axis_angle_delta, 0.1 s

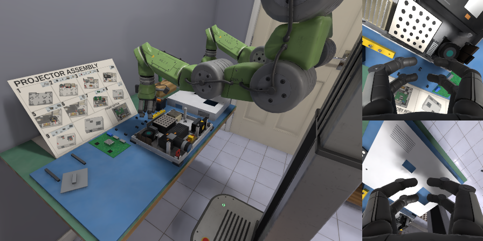R 458 -326 139, 0 1 -100, -70 -71 0, 16, tips 18 -16 130, 18 16 130, -18 16 130, -18 -16 130. L 529 102 90, 0 1 -100, -49 87 1, 29, tips 18 27 131, 18 -18 131, -18 -17 130, -18 17 130. Base. Camera 54 620 506, 43 -73 -53, -84 -54 6

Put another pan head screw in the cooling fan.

right position: -0.9 -5.2 0.7; rotation: -1.00 -0.01 0.03 0.6; gripper: 1.6; thumb: 0.0 0.0 0.1; index: 0.0 0.0 0.0; middle: 0.0 0.0 0.0; ring: 0.0 0.0 0.0
left position: 1.0 -2.5 -0.3; rotation: -0.03 0.00 1.00 14.0; gripper: 1.8; thumb: 0.0 -1.0 0.0; index: 0.0 0.2 0.0; middle: 0.0 0.2 0.0; ring: 0.0 -0.2 0.0
base: 0.0 0.0 0.0
